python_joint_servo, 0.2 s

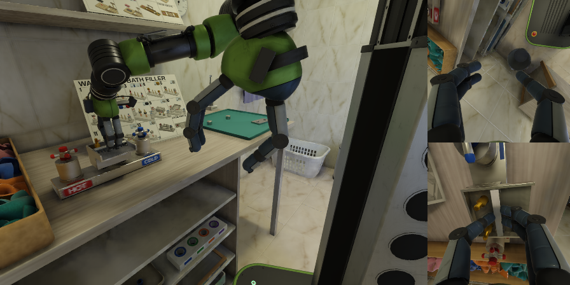R joints -34 21 58 -47 -63 -99, 578 11 104, 11 -5 -99, -86 50 -12, 8, tips 0 -14 145, 12 10 146, -12 11 146. L joints 0 -44 136 0 -110 -1, 209 221 202, 38 0 -93, -93 0 -38, 60, tips 0 39 145, 12 -38 146, -12 -38 146. Torso joints 836. Base. Camera 164 476 314, 21 -91 -36, -98 -22 -2
right.servo_j([-0.592, 0.366, 1.007, -0.820, -1.104, -1.730])
right.gripper.move(0.008)
right.move_thumb(0.000, -0.014, 0.145)
right.move_index(0.012, 0.010, 0.146)
right.move_middle(-0.012, 0.011, 0.146)
left.servo_j([0.006, -0.767, 2.370, 0.000, -1.916, -0.011])
left.gripper.move(0.060)
left.move_thumb(0.000, 0.039, 0.145)
left.move_index(0.012, -0.038, 0.146)
left.move_middle(-0.012, -0.038, 0.146)
torso.move(0.836)
base.move(0.000, 0.000, 0.000)

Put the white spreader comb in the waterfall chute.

right.servo_j([-0.534, 0.404, 0.981, -0.656, -1.100, -1.848])
right.gripper.move(0.000)
right.move_thumb(0.000, -0.007, 0.143)
right.move_index(0.012, 0.004, 0.144)
right.move_middle(-0.012, 0.005, 0.144)
left.servo_j([0.004, -0.767, 2.370, 0.000, -1.916, -0.008])
left.move_index(0.012, -0.039, 0.147)
left.move_middle(-0.012, -0.039, 0.147)
